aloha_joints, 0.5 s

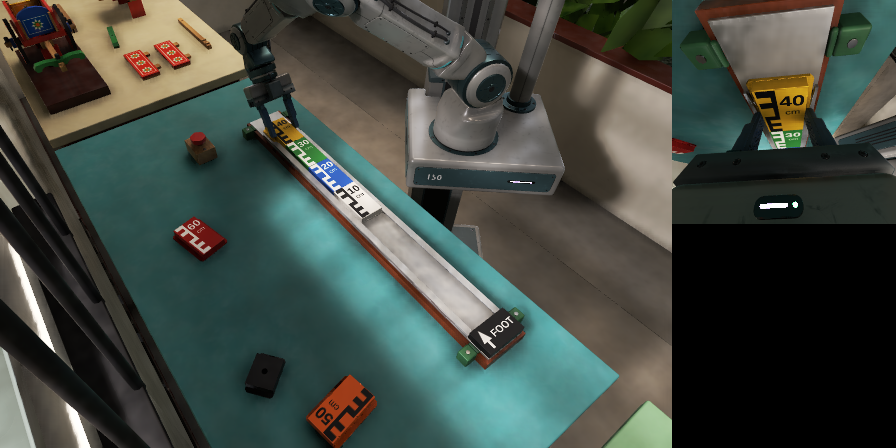R joints 68 51 -46 100 48 82 3, 54 -441 51, 39 35 -85, -66 75 1, 55. Torso joints 526. Base. Camera 998 -218 785, -65 -6 -75, -9 100 -1
[1.193, 0.886, -0.796, 1.747, 0.835, 1.424, 0.048, 0.50, 0.526, 0.000, 0.000, 0.000]

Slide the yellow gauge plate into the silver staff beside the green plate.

[1.099, 0.833, -0.812, 1.871, 0.853, 1.375, 0.048, 0.41, 0.526, 0.000, 0.000, 0.000]
